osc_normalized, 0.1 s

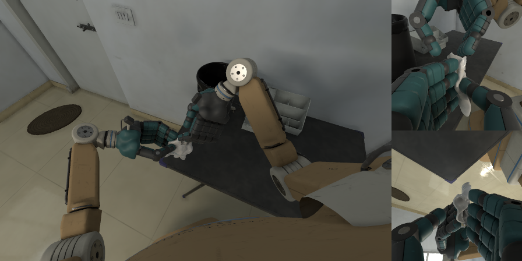R 439 -139 981, 5 56 -82, -100 8 0, 42, tips 0 -35 180, 43 32 183, 14 32 183, -14 32 183, -43 32 183. L 439 -50 938, -21 -92 -34, -98 20 6, 0, tips 0 17 180, 43 -7 184, 14 -7 184, -14 -7 184, -43 -7 184. Camera 88 -27 1488, 55 -20 -81, -35 -94 0

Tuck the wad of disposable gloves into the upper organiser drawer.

[-0.004, 0.011, -0.019, 0.000, 0.000, 0.000, 0.46, 0.000, 0.000, 0.000, 0.000, 0.000, 0.000, 0.000, 0.000, 0.000, 0.000, 0.000, 0.000, 0.000, 0.000, 0.000, 0.000, 0.000, 0.000, 0.000, 0.000, 0.000, 1.00, 0.000, 0.000, 0.000, 0.000, 0.000, 0.000, 0.000, 0.000, 0.000, 0.000, 0.000, 0.000, 0.000, 0.000, 0.000]
